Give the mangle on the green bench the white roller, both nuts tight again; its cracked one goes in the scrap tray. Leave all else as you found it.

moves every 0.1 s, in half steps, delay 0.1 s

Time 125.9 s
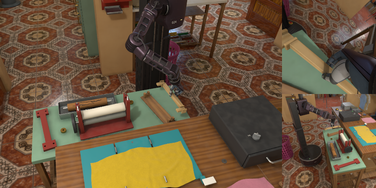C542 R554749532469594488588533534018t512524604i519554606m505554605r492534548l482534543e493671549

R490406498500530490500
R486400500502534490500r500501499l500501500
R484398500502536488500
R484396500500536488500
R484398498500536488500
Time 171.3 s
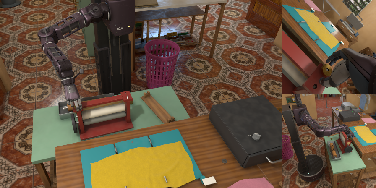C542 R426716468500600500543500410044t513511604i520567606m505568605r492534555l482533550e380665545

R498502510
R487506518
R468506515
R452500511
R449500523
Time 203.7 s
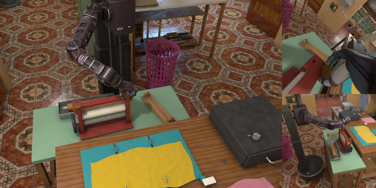C542 R487717489501600500592499539039t512513604i520565605m505565605r492533556l482533550e420669523

hold
Rt500505500i500495500m500495500
Rt500504500i500495500m500495500
R500498502t500504500i500496500m500495500
Rt500499500i500495500m501495500
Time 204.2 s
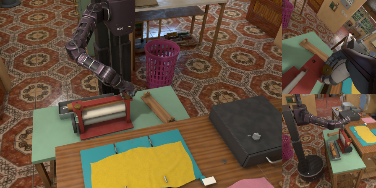C542 R487717488501600500592499539027t513519605i520558605m505558606r492533556l482533550e420669523

Rt501506499i499497500m500497499
Rt502519495i498492498m500491496r500500498l500500499
Rt503531489i498487496m499487494l501500498
Rt503532487i498485494m499485493r500500497
R500498502500528500500t504532487i498483494m500484493l501500498
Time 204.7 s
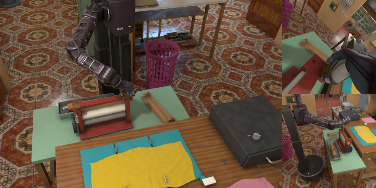C542 R487717488501600500592499539023t512521604i520557605m504557605r492533554l482533548e420669523

R500498502500572502500r500500498l500500498
R500498502500602502500r500500498l500500498
R500500502498608500500t509531487m498483493r500500498l500500498
R500498500498592498500e462480511
R500498496498556498500t515531488i497488496m497480492r500500498l500500498
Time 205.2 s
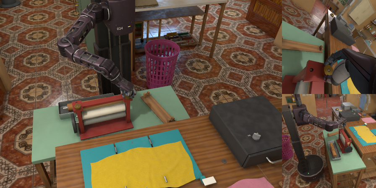C542 R487717490500600500595500469020t505523603i521552604m506559606r492533551l482533545e407667527

R498498492500524498500
Rt516531487m499479491r499501498l500501498
R498498492
Rt515528489i497490496m500481492
Rt507513497i498496499m500491497
Rt499500500i500501500m499500500r501499501l500499501
Rt499498500i500502500m499503500
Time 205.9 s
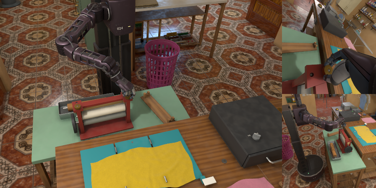C542 R488717490501600501592499460022t507522604i521552605m506559606r491534548l482534543e406666527

Rt499496500i500504500m499504500
Rt502488500i500513500m499511499r500500502l500500501
Rt505489500i500514500m500508499r499500503l500500503
Rt505493500i498512499m500503499l501499503
Rt504499500i498504500m501499500
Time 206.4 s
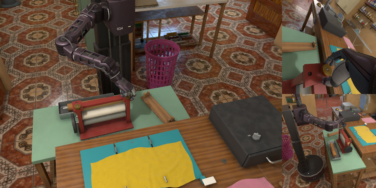C542 R487717488501600500591499459045t509511604i522567605m505570605r492533551l482533546e406666527

Ri498499500r500501503l501499502
Rt502501500r500501503
hold
Rl500500501
Rr500500501
